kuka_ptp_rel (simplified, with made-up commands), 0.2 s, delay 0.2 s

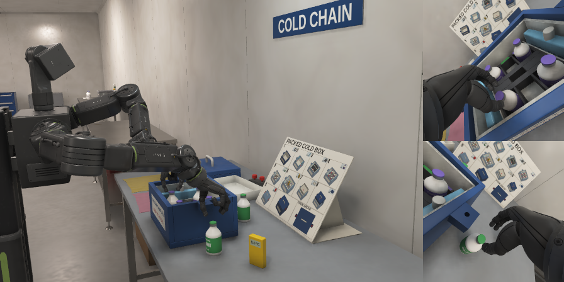R joints 111 80 -123 111 65 -47 42, 509 -378 135, 0 0 -100, 100 1 0, 38, tips 13 14 104, 20 64 105, 5 64 105, -8 34 55, -18 33 50. L joints 109 0 -116 106 64 -72 115, 455 -90 134, 0 0 -100, -100 0 0, 31, tips 12 -17 105, 20 -60 105, 5 -61 105, -8 -34 55, -18 -33 50. Torso joints 724. Base. Camera 129 -1454 563, 33 93 -18, 94 -34 -4

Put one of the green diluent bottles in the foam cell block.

R: PTP_REL {A1 0.05, A2 -0.06, A3 0.03, A4 0.02, A5 0.03, A6 -0.10, A7 0.03}
R: GRIP(38.5)
L: PTP_REL {A1 4.71, A2 2.96, A3 -0.29, A4 2.84, A5 3.35, A6 1.61, A7 -1.39}
L: GRIP(39.0)
L: SET_thumb({thumb_x 0.1, thumb_y 3.1, thumb_z 0.0})
L: SET_index({index_x 0.0, index_y -3.5, index_z 0.0})
L: SET_middle({middle_x 0.0, middle_y -3.5, middle_z 0.0})
